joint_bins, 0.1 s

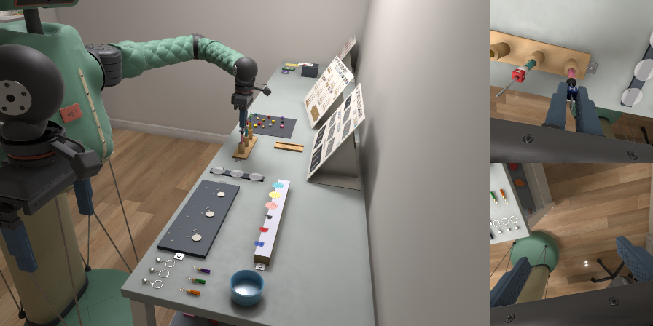R joints 19 109 -6 123 112 -91 30, 508 -539 1191, 0 0 -100, 0 -100 0, 110. L joints 84 77 -82 131 -90 92 53, 560 377 998, 0 0 -100, -1 -100 0, 12. Torso joints 654. Base. Camera 834 -859 1526, -18 86 -48, 97 23 4

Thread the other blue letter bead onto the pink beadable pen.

128 128 128 128 128 128 128 255 127 128 128 128 127 127 128 22 128 128 128 128
